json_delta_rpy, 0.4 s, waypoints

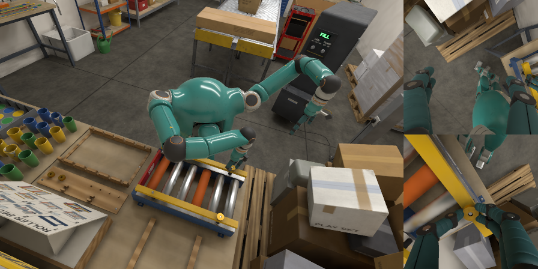R 317 95 143, 1 -1 -100, -48 88 -1, 18, tips 0 -20 144, 12 15 145, -12 15 146. L 253 418 337, 0 0 -100, 45 -89 0, 126, tips 0 75 145, 12 -74 147, -12 -74 147. Base. Camera 769 -264 930, -64 23 -73, 21 97 12

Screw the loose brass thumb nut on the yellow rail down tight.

{"right": {"rotation": {"roll": -0.2, "pitch": 0.0, "yaw": 0.1}, "grip": 0.07, "thumb": {"thumb_x": 0.0, "thumb_y": -1.0, "thumb_z": 0.0}, "index": {"index_x": 0.0, "index_y": 0.9, "index_z": -0.1}, "middle": {"middle_x": 0.0, "middle_y": 1.0, "middle_z": 0.0}}, "left": {"position": {"x": 0.1, "y": 0.3, "z": -0.2}}, "base": {"forward": -0.1, "left": 0.0, "turn_left": 0.0}}
